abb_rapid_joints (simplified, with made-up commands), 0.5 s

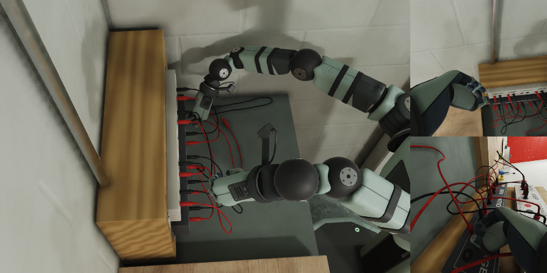R joints 103 36 -2 41 -56 -35 -88, 649 -380 154, 57 -5 -82, 10 99 1, 0, tips 15 35 90, 16 42 90, 5 38 53, -8 36 47. L joints 154 -1 34 49 31 -63 29, 585 26 588, 4 -61 -79, -92 -33 20, 9, tips 13 -29 105, 18 -50 105, 3 -50 105, -10 -51 102. Torso joints 751. Base. Camera 639 380 1363, -2 -50 -87, -100 6 -1
T_ROB_R: MoveAbsJ [103.2,35.6,-2.1,41.4,-56.4,-34.6,-87.9], v10, fine, tool0;
T_ROB_R: g_MoveTo 0.0;
T_ROB_R: Set_thumb [14.7,35.4,89.6];
T_ROB_R: Set_index [16.4,41.5,90.4];
T_ROB_R: Set_middle [5.4,37.8,52.7];
T_ROB_R: Set_ring [-8.3,36.1,46.9];
T_ROB_L: MoveAbsJ [153.6,-1.0,33.6,48.7,30.6,-62.6,28.6], v10, fine, tool0;
T_ROB_L: g_MoveTo 8.5;
T_ROB_L: Set_thumb [12.8,-28.7,104.5];
T_ROB_L: Set_index [17.7,-50.0,105.1];
T_ROB_L: Set_middle [3.5,-49.8,105.2];
T_ROB_L: Set_ring [-10.5,-50.6,102.3];
Set_torso [750.8];
Set_base [0.0,0.0,0.0];

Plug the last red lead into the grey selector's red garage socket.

T_ROB_R: MoveAbsJ [102.6,36.1,-1.5,40.5,-56.5,-35.3,-87.9], v10, fine, tool0;
T_ROB_R: g_MoveTo 6.3;
T_ROB_R: Set_thumb [14.7,24.4,90.9];
T_ROB_R: Set_index [14.4,54.9,91.6];
T_ROB_R: Set_middle [5.4,36.1,60.8];
T_ROB_R: Set_ring [-8.3,33.0,54.1];
T_ROB_L: MoveAbsJ [153.5,-1.1,33.5,48.6,30.6,-62.7,28.6], v10, fine, tool0;
T_ROB_L: g_MoveTo 8.9;
T_ROB_L: Set_thumb [12.8,-28.4,104.6];
T_ROB_L: Set_index [17.6,-50.6,105.5];
T_ROB_L: Set_middle [3.5,-50.0,105.3];
T_ROB_L: Set_ring [-10.5,-51.2,102.3];
Set_base [-0.2,0.0,0.0];
